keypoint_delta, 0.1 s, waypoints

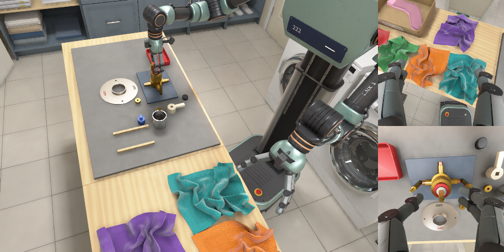R -93 793 982, 0 100 0, 36 0 -93, 67, tips 0 -43 145, 12 41 146, -12 41 147. L 241 654 326, -45 82 -36, -62 0 79, 126, tips 0 75 145, 12 -74 147, -12 -74 147. Base. Camera 933, 6 78 62, 100 -7 0

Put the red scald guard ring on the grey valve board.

R500500499502500494497501508t500505500i500495500m500496500 L499499500502502500502502500 B500500500
